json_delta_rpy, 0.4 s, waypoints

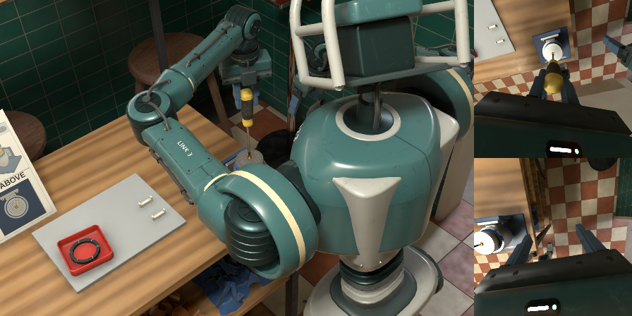R 448 -300 190, 28 3 -96, 8 -100 -1, 86. L 434 -90 315, 0 -1 -100, -47 -88 0, 29. Base. Camera -403 612 1172, 57 -45 -69, -66 -75 -5

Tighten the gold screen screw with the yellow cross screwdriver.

{"right": {"position": {"x": 0.1, "y": -0.1, "z": -0.1}}, "left": {"position": {"x": -0.2, "y": -2.2, "z": 1.5}, "rotation": {"roll": 0.2, "pitch": -0.1, "yaw": 46.5}, "grip": 0.00}, "base": {"forward": -0.1, "left": 0.1, "turn_left": 0.0}}
